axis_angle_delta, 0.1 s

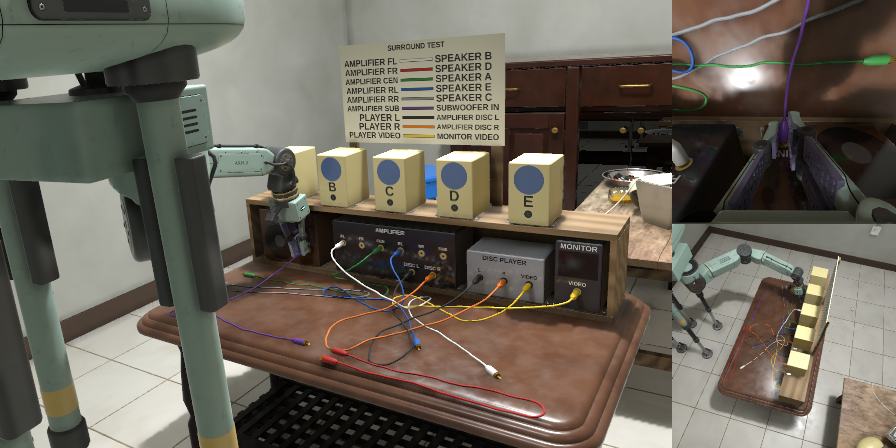R 884 200 73, 23 -3 -97, 12 99 -1, 10. Base. Camera -380 -588 562, 85 45 -28, 45 -89 -8

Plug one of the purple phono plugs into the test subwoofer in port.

position: 0.8 -0.1 0.1; rotation: 0.01 -0.99 0.13 1.0; gripper: 0.0
base: 0.0 0.0 0.0
